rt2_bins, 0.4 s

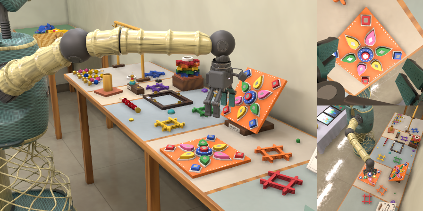R 870 -681 989, 0 0 -100, -65 -76 0, 110. Base. Camera 504 -1968 1487, 11 93 -34, 99 -13 -3

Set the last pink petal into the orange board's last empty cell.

0 128 128 132 128 128 128 0 128 128 128
